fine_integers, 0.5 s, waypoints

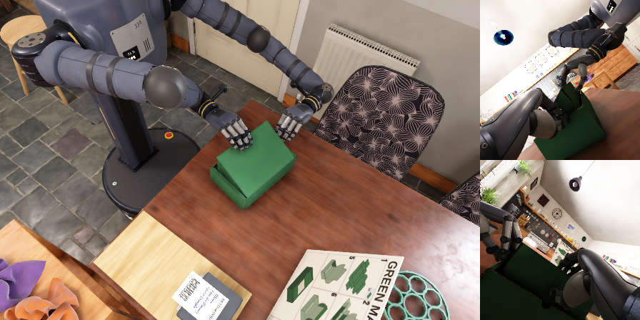R 500 31 865, 75 -13 -65, 64 -11 76, 37, tips 15 23 124, 21 75 125, 4 75 125, -13 74 122, -27 75 110. L 557 153 832, -10 -71 -70, 11 69 -72, 0, tips 14 -42 124, 21 -52 126, 3 -56 126, -13 -47 122, -27 -49 109. Base. Camera 775 -443 1612, -28 47 -84, 81 59 6
49979,3051,86533,18262,15424,7027,3665,1541,2335,12356,2111,7472,12510,421,7528,12537,-1265,7361,12236,-2718,7461,10972,55730,15274,83179,-2226,-28439,12069,0,1446,-4201,12369,2081,-5165,12603,334,-5629,12641,-1272,-4651,12200,-2713,-4916,10915,0,0,0

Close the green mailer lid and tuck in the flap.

48357,3252,84343,21095,17621,4250,6418,1519,819,12433,2126,8981,12509,429,8590,12536,-1266,8622,12115,-2716,8732,10973,55758,15069,82084,-2094,-28439,11749,0,1540,-4576,12249,2102,-4611,12418,396,-5045,12493,-1272,-4644,12200,-2718,-4909,10915,22,-3,-3
